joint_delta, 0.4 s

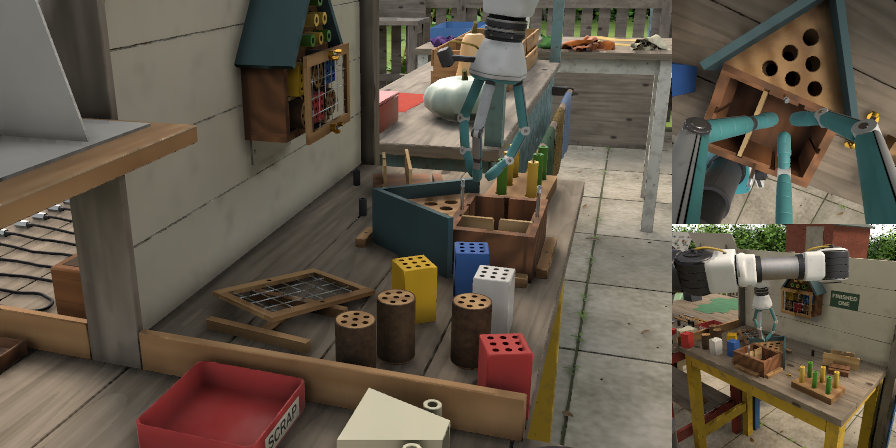R joints 108 73 -114 122 -97 78 -9, 407 -296 984, 12 -3 -99, -53 -84 -4, 15, tips 0 -14 199, 12 7 199, -12 7 199. Torso joints 421. Base. Camera 738 821 1310, -9 -94 -34, -99 10 -2

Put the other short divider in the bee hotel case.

R493591528336535537477501t500500500i500500500m500500500 B500500500
